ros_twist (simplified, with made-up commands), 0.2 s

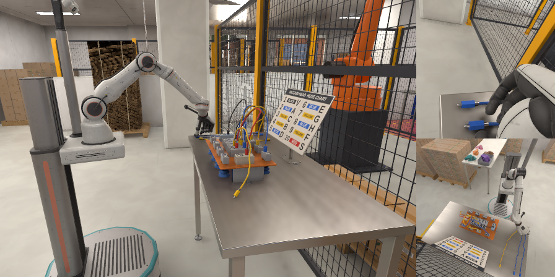R 686 231 899, -21 20 -96, 70 72 0, 17, tips 25 40 155, 24 94 156, 9 62 105, -14 57 93, -30 56 84. Base. Camera 205 -1385 1368, 31 91 -28, 95 -32 -1

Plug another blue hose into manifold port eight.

twist: {linear: {x: -0.014, y: 0.026, z: -0.069}, angular: {x: 0.00, y: 0.00, z: 0.00}}
gripper: {position: 0.017}
thumb: {thumb_x: 0.000, thumb_y: 0.000, thumb_z: 0.000}
index: {index_x: 0.000, index_y: 0.000, index_z: 0.000}
middle: {middle_x: 0.000, middle_y: 0.000, middle_z: 0.000}
ring: {ring_x: 0.000, ring_y: 0.000, ring_z: 0.000}
little: {little_x: 0.000, little_y: 0.000, little_z: 0.000}
cmd_vel: {linear: {x: 0.000, y: 0.000}, angular: {z: 0.00}}
